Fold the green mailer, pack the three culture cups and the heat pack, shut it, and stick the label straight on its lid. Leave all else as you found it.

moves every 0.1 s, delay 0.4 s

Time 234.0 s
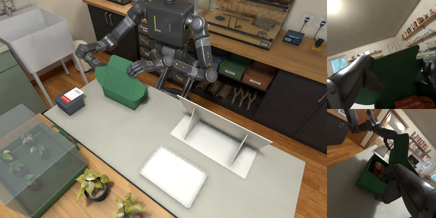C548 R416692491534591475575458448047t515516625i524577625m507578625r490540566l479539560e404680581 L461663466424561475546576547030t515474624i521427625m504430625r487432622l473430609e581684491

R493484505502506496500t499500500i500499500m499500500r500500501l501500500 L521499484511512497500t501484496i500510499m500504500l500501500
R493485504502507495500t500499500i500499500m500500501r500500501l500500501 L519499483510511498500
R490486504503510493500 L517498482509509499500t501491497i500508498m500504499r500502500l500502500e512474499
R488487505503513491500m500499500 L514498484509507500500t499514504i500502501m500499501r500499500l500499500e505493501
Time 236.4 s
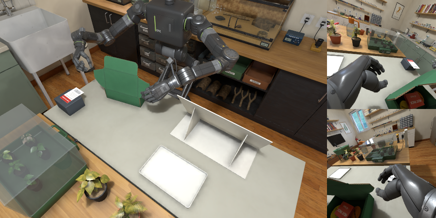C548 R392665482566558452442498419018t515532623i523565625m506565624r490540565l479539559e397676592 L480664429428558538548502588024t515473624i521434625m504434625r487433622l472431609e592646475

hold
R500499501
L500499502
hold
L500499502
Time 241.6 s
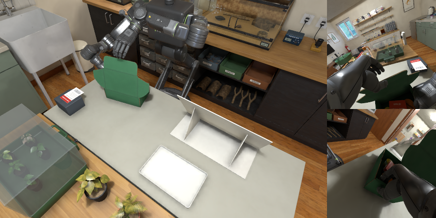C548 R424696491513599495592486463003t513535623i522553625m503554624r490540560l479540555e405675571 L444635471461590483534532589026t515474625i521433625m504433626r487432622l472431609e545610471

R502497501 L502498500
Ri500483492r499501499l500501499
hold
hold
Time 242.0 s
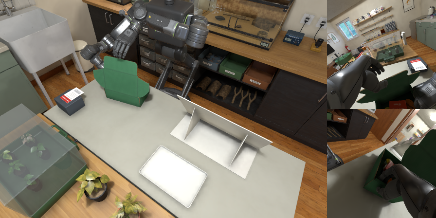C548 R424696491513599495592486463004t514535623i520553625m505554624r490541558l479540552e405675571 L444635470461590483534531589026t515474625i521433625m504433626r487432622l472431609e545610471

R501500501r500501499 L500507499499500500500t500498500i500502500m500502500r500503500l500502500
R501502501 L498516497t500494499r500505500l500504500
R501504501 L497523495499500501500t500497500m500503500r500502500l500503500
R500504500 L497523494t500496500i500505500m500505500r500504500l500504500
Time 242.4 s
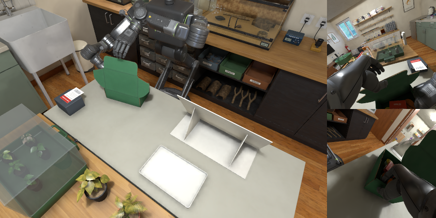C548 R425696491513599495592486463003t513535623i517553624m505553624r490542557l478541551e405675571 L445634470461590483534531589026t515474625i521433625m504433626r487432622l472431609e545610471

L498525493t500496499i500502499m500502499e498513498
L498527493t501486496i500507498m500504498r500505500l500504500e500511498
Rt504530486r500501499 L498526493501499499500t500497500i500503500m500503500r500503500
L498522494t500496499i500502500m500502500r500501500l500501500
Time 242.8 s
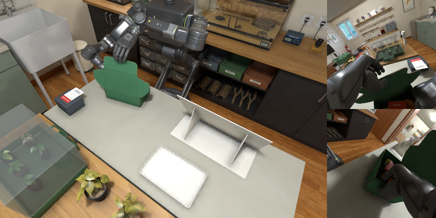C548 R425696492513599495592486463003t513535623i517553624m505553624r490542556l478541551e405675571 L443642468460590482533533588019t515470624i521435625m504436626r487436622l472434609e545614470

L498515495498500501500t499506502i500497501m500500501
L499509496493500503500i500500501
L500505498486500505500i500500501r500499500l500499500
L501503499480500507500t500503501i500499500m500498500r500498500l500498500
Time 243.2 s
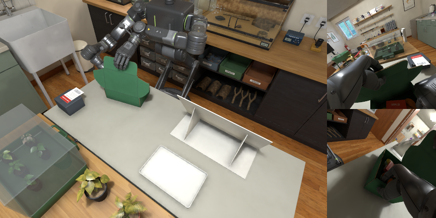C548 R425696492513599495592486463003t513535623i517553624m505553624r490543556l478541551e405675571 L442652466461590482533532589007t515462623i521440625m504440625r487440622l472438609e544619469

Rt503529486m500485491 L501503501476500509500t500503500i500498500r500497500l500497500e495510500
L501503502475500509500m500498500
L501503502475500510500t500502500
L501504501475500510500t501500500e491514501
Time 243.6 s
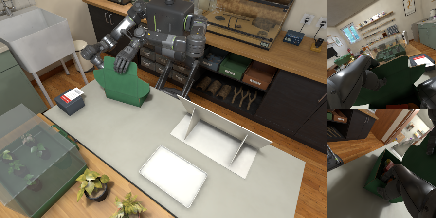C548 R425696492513599495592486463003t513535623i517553624m505553624r490543556l478541551e405675571 L442655464456584468531548582012t515467624i521439625m504439625r487439622l473437609e544623469

L501505500476500510500e489514502
L500505500476500510500i500499500m500499500e489514502
Rt503529487i502482492m502486492 L501504500477500510500e488515503
L501503501477500510500t500499500i500498500m500498500r500498500l500498500e488513503
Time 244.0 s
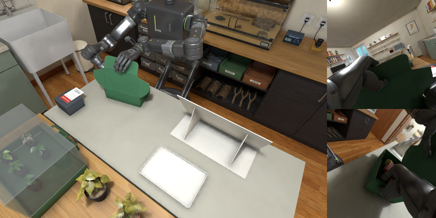C548 R425696492513599495592486463003t512535623i517553624m503553624r490543556l478541551e405675571 L442654464447563443523575561019t515471625i521438626m504437625r487436622l472435609e541627469

Rt502529487i501484493 L502499503479500509500
Ri498491497m503487493 L502497504481500508500t500500499i500497500m500498500r500497500l500497500e492514503
Rt502530486i497493497 L501497503485499507500t500500499i500497500m500497500r500497500l501496500e495517502
L501500500488499506500t501497499i500498500m500498500r500498500
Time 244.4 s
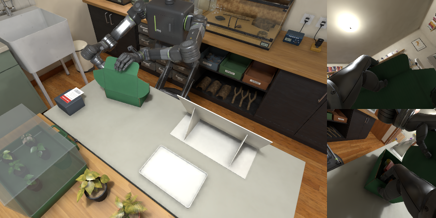C548 R425696492513599495592486463003t512535623i524552625m502553624r490543556l478541551e405675571 L442654464441536428514593535021t515472625i521436626m504436625r487436622l472434609e537631470

Rt503529487i496490495m504486492 L500506498491500505500t501499499i500496500m500496500r500496500l501495499e498519502
L499511496492500504500t501498499i500497500r500497500e498521503
Ri496488495m502484491 L498519493494500503500t501502499i500495500m500494500r500495500l500494499e501527503
R502503501i497487495m498483490 L498523491i500496500m500496500l500495500e502529504
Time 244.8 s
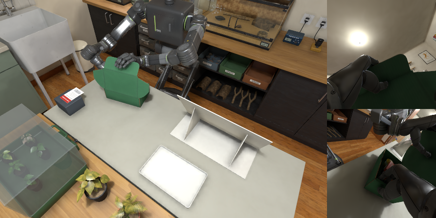C548 R425697491513599495592486463003t512535622i525553625m501554624r490543556l478541551e405675571 L442653466438516423506599515029t514477625i521433626m504433625r487433622l473429609e535636471

L499517492e503522503
L500508496t500502501
L501502498500500501500l500501500
hold
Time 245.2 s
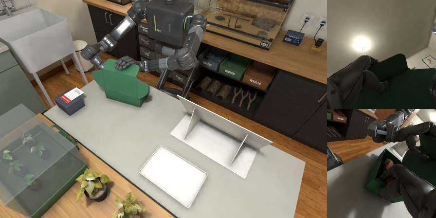C548 R425697491513599495592486463003t512536622i524554625m507554625r490543556l478541551e405675571 L441658464438508422504600507034t515477624i521428626m504428625r487428622l473422608e535645472

Rt505528487 Ll500503501
L502505501502500500500t500502500i500498500m500498500r500497500l500500501
L504515507504500499500
L505521510506499499500t500504500i500496500m500496500r500496500l500497500
L505522511507499499500m500497500
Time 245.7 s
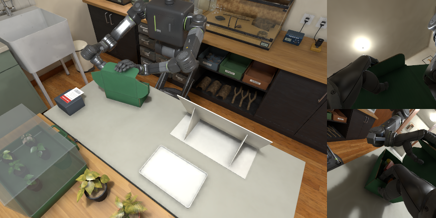C548 R425697492513599495592486463003t511536622i524554626m504554625r490543556l478541551e405675571 L441660463438507422503600506037t515480625i521427626m504427625r487427622l473422609e536647472

L504520508506500498500t500504500i499498500m500499500r500499499l500496500
L503518504505500498500i499501499m500503499l500497500
Rt506528487i497487494 L501514500504500498500t500503500i499504499
L500510498m500509499r501509499
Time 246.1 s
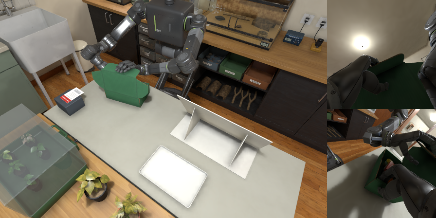C548 R425697492513599495592486463003t512536622i524554626m504554625r490543556l478541551e405675571 L442665466438511422504599511047t515482625i521420626m504419626r487419622l473420609e536651473

R501502500 L501503498504500498500t500501500i500508500m500512499r501512500
R501500500 L501494499506500497500i500509500m500513499r501513499l500502500
R501499500t503515495i498494498m501491496 L501484500507500497500t500495499i500503500m500502499r500502500l500501500
R501498500t499500500i499500500m500499500 L502478502508500497500t500492499i500502500r500501500
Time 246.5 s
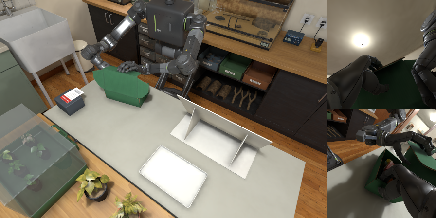C548 R425697492513599494592486463003t512536622i525553625m504554625r490543556l478541551e405675571 L443668469438514422505599514057t515486625i521415625m504412626r487412621l473415609e536653474

Rt500499500i500501500m500501500 L504477506508500498500t500490499i500503500m500499500r500501500l500501500
Rt500499500i500501500m499502500 L507477512508500498500r500501500l500501500
R501498502t500501499m500500499 L511482519508500497500t500494499i500504500m500503500r500501500e502490497
R500497502t500501499m500500499 L516484525510500496500t500496500i500505500m500504500r500501500l500501500e501491498
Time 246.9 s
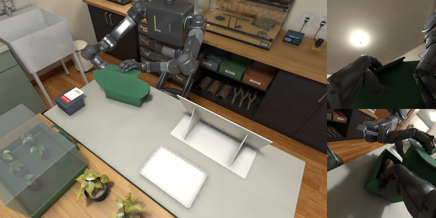C548 R425696491513599495592486463004t512535623i525554626m505554625r490543556l478541551e405675571 L443664469439520423507598519050t515484624i521419625m504417625r488417621l473416609e538650472

R499489501t500495500i500508500m500507500r500499501l500499501 L519486527511500496500t500494499i500505500m500504500e502498499
R499476500500499500500t502491501i500515499m501512500r500499502l500499504 L520489525512500496500t501495499i500505499m500504500e506509501
R496469500500499499500t502493501i499511499m501509500r500498506l500499503 L521493517513501495500t501491498i500506499m500504500r500502500l500501500e512512500
R493470501501500496500t502496501i499506500m501505500r500499504l501498503 L522495508513502495500t501492498i500506499m500504499
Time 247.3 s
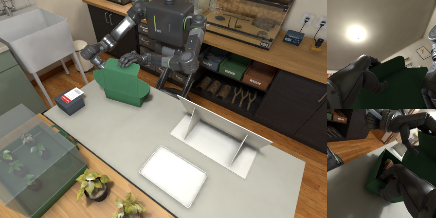C548 R425696492513599495592486463008t512533623i525556626m504556625r490543556l478541551e405675571 L446657475440530426511595530039t515475623i521423625m504418625r488418621l473417609e539646471

R485475504503503491500t501500501i499500500m501501500l501499504 L525497500513506495500t500492498i500505499m500504499r500502500
R478478506504506485500t501501501r500500502l501499504 L530499495514510494500t500494498i500504499m500504499r500502500l500501500
R472481508504511482500 L535499492514514494500t500495499i500503500r500502500e572483494
R470483508504517481500r500500502l500500502 L536500491513516495500t500496499i500503500m500503500r500502500l500501500e581479501
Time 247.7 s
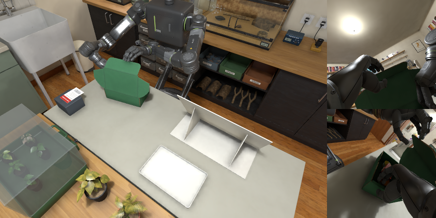C548 R423688492514599495592485464026t514526623i524568625m505566625r490541560l478540554e403671569 L454654483442546433517587545026t516467622i521430625m504423625r488419621l473418609e543649471

R469484507504523482500r500500502 L534500489512516496500t500496499r500502500l500501500e584477509
R471486506503525484500r500500502l500500501 L531501489511515496500t500496499i500502499m500503500r500502500l500502500
R473488505503527485500r500500502 L530502489511514496500t500502501i500499500m500501500r500502500
R476490503504527485500 L529503490510514496500t499509503i500495501m500499500
